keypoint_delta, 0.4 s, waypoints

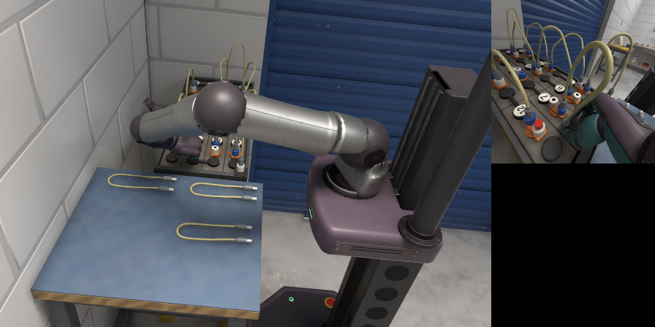R -115 752 1011, -6 90 44, 94 -10 32, 11, tips 15 28 125, 15 65 125, 6 43 74, -10 40 66, -21 39 60. Base. Camera 792, 5 61 79, 100 -9 0

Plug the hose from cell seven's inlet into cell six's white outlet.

R494506507506497507507496504t500500500i500501500m500500500r500500500l500500500
